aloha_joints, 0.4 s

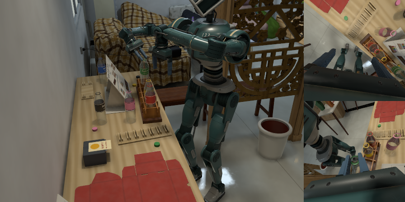R joints -11 81 18 116 -46 85 -58, 315 -278 340, -12 77 -63, 98 -1 -20, 23. L joints 105 19 -86 97 105 -97 79, 413 25 380, 0 0 -100, 0 -100 0, 110. Torso joints 471. Base. Camera 1314 1127 971, -52 -70 -48, -79 62 -4
[1.834, 0.340, -1.499, 1.695, 1.839, -1.695, 1.383, 1.00, -0.187, 1.413, 0.312, 2.025, -0.806, 1.491, -1.014, 0.21, 0.471, 0.000, 0.000, 0.000]

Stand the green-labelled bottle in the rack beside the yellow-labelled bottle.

[1.834, 0.340, -1.499, 1.695, 1.839, -1.695, 1.383, 1.00, -0.163, 1.215, 0.235, 2.002, -0.781, 1.443, -1.264, 0.16, 0.471, 0.000, 0.000, 0.000]
